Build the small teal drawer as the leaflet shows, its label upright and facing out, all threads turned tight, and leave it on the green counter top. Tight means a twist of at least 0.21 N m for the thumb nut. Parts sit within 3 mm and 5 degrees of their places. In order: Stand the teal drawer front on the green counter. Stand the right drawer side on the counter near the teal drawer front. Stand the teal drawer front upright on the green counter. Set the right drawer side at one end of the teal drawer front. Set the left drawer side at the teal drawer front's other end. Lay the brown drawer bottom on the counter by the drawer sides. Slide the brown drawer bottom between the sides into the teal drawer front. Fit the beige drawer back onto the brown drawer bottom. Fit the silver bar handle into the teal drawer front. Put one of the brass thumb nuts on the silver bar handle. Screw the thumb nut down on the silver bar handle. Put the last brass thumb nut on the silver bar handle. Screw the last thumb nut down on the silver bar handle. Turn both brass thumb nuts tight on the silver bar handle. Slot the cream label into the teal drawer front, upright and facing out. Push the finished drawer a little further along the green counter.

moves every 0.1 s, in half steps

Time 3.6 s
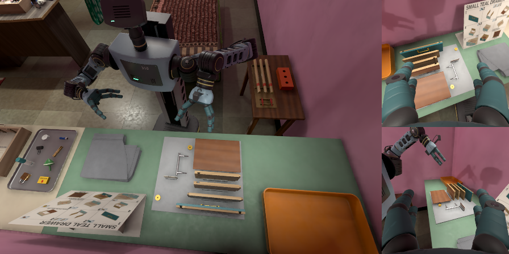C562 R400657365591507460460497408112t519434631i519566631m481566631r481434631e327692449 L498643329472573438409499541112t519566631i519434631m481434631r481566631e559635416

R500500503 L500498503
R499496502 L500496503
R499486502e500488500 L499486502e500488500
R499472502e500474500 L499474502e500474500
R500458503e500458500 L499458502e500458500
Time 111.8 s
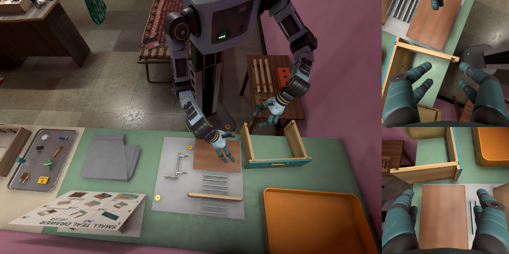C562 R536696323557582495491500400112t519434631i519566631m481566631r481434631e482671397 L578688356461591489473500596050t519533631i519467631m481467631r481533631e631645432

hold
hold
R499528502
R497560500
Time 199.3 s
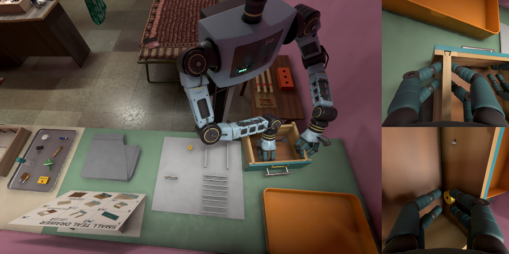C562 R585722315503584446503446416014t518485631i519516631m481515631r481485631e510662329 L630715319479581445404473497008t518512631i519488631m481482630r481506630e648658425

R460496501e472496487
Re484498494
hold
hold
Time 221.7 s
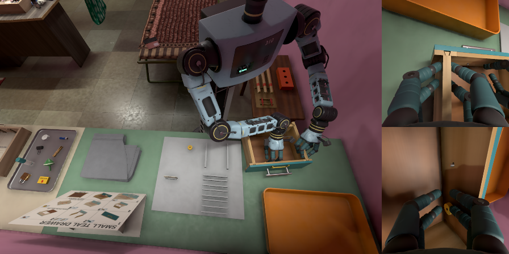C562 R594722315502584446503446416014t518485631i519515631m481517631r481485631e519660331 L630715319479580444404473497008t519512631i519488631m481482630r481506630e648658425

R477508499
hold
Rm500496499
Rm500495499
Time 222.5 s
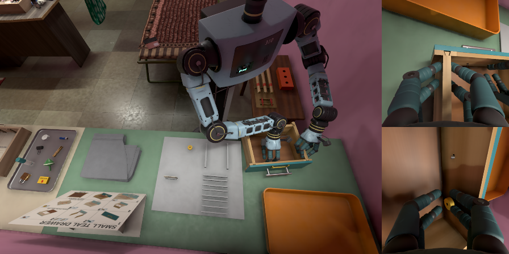C562 R590722315502584446503446416014t518485631i519515631m481517632r481485631e516661330 L630715319479580444404473497008t519512631i519487631m481482630r481506630e648658425

R459506499
R455508501
R453506503m500498499
R463502503m500502500
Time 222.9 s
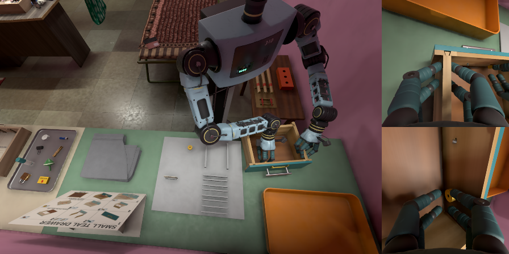C562 R584722316503584446503446416016t518485631i519517631m481512630r481485631e510661329 L630715319479580444404473497008t519512631i519488631m481482630r481506630e648658425

hold
R483506499m500503501
Ri500496500
Ri500495499
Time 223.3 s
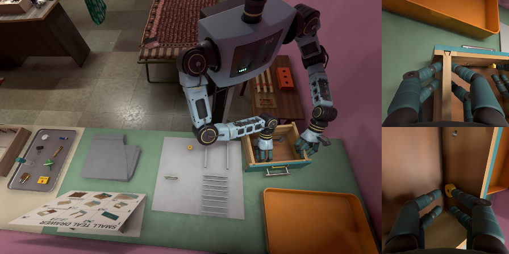C562 R582722316503584446502446416017t518485631i519518631m481515631r481485631e507662328 L630715319479580444404473497008t519512631i519488631m481482630r481506630e648658425

hold
R491506498i500494499e501496493
R483502499
R473500498i500493500
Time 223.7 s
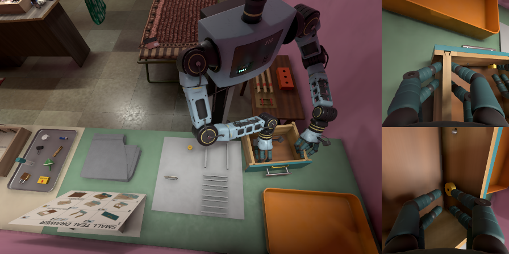C562 R581722316503584446502446416016t518485631i519518631m481515631r481485631e507661327 L630715319479580444404473497008t519512631i519488631m481482630r481506630e648659425

R466504500i500493499
R467500501i500493499
R482480500
R506458500i500499500
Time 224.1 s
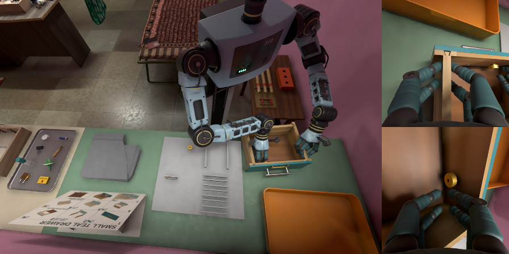C562 R577721315502584446502446416010t518485631i519511631m481515631r481485631e503661326 L630715319479581444404473497008t519512631i519487631m481482630r481506630e648659425

R543458499i500503500
R572472501
R594492500i500503500e592490517
R592510499e593488523
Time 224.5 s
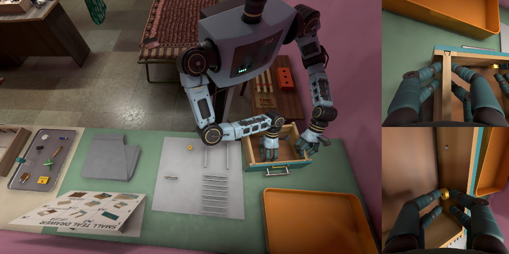C562 R588717315501584446502446416013t518485631i519514631m481515631r481485631e512660327 L630715319479580444404473497008t519512631i519487631m481482630r481506630e648658425

R565530500e567494522
R527542502
R490534502
R472520502
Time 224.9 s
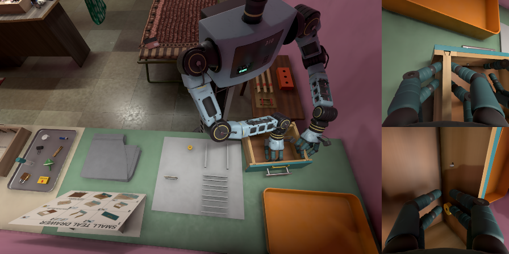C562 R594722315502584446503446416013t518485631i519515631m481516631r481485631e520660330 L630715319479580444404473497008t519512631i519487631m481482630r481506630e648659425

R472508502
R477508499
Rm500496499
hold
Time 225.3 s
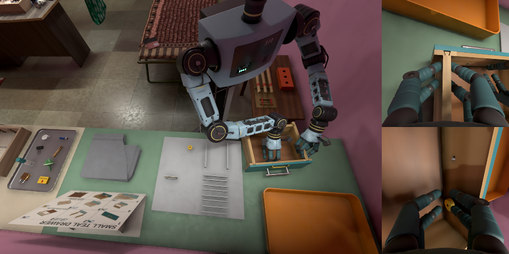C562 R591722316502584446503446416013t518485631i519515631m481518631r481485631e517660330 L630715319479580444404473497008t519512631i519487631m481482630r481506630e648659425

Rm500495499
Rm500494499
R487504497
R477500499m500493499
R467502499
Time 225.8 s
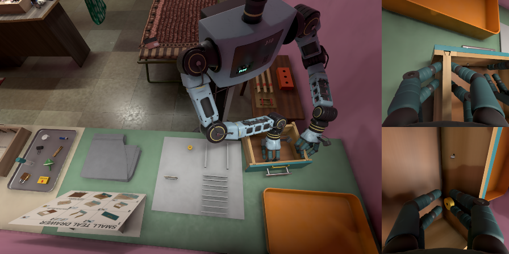C562 R590722315502584446503446416013t518485631i519515631m481517631r481485631e516661330 L630715319479580444404473497008t519512631i519487631m481482630r481506630e648659425

R460506501m500493499
R455508501
R453506503m500497500
R462502502m500502500
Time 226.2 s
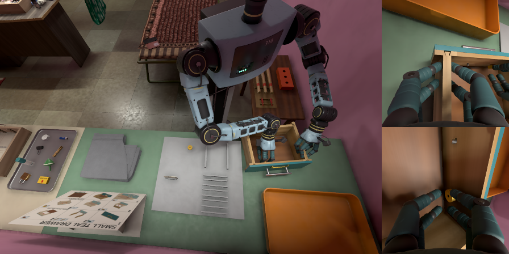C562 R584722316503584446503446416015t518485631i519517631m481511630r481485631e510661328 L630715319479580444404473497008t519512631i519488631m481482630r481506630e648659425

Ri500499500m500504501
hold
Ri500496500
hold
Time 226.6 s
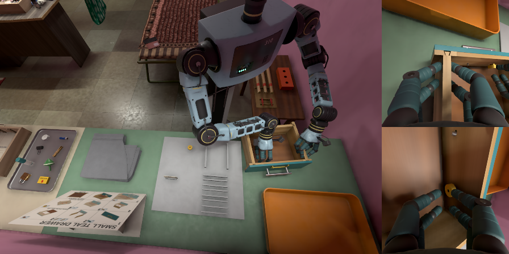C562 R582722316503584446502446416017t518485631i519518631m481515631r481485631e507662328 L630715319479580444404473497008t519512631i519488631m481482630r481506630e648659425

Ri500495500
Ri500494500
R491506498
R481502497i500493499
R473500498i500493499
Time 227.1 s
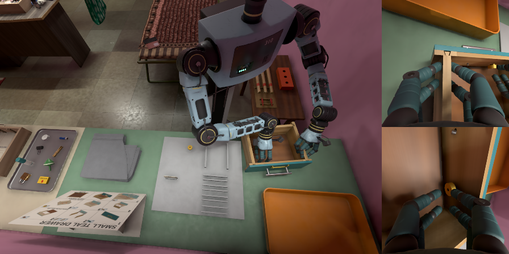C562 R581722316503584446502446416016t518485631i519517632m481515631r481485631e507662328 L630715319479580444404473497008t519512631i519488631m481482630r481506630e648659425

R464504499i500493499e476496491
R469500500i500493499
R482480500
R506460500i500500499
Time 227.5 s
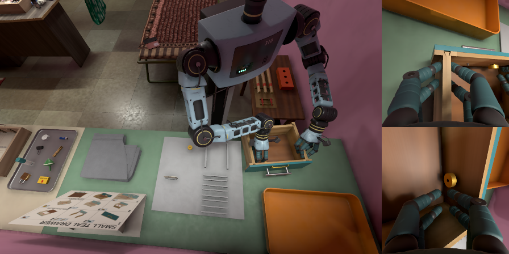C562 R577721315502584446502446416010t518485631i519511631m481515631r481485631e503661326 L630715319479580444404473497008t519512631i519487631m481482630r481506630e648658425

R541458501i500504500
R572472501
R594492500
R594510500e593490523
